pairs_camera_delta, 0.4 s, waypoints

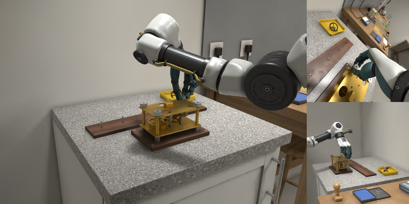R 89 -23 842, 0 95 32, 75 -21 63, 12, tips 17 33 125, 24 61 126, 7 60 125, -10 43 56, -22 42 51. Base. Camera 1227, 0 -95 -32

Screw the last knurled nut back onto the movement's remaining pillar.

position x=+2 y=+0 z=-1 rotation rx=-0.2 ry=-38.3 rz=-13.0 grip=+9 thumb thumb_x=+0 thumb_y=-4 thumb_z=+0 index index_x=+0 index_y=+5 index_z=+0 middle middle_x=+0 middle_y=+4 middle_z=+0 ring ring_x=+0 ring_y=+0 ring_z=+0 little little_x=+1 little_y=-2 little_z=+2 | base forward=+0 left=+0 turn_left=+0.0
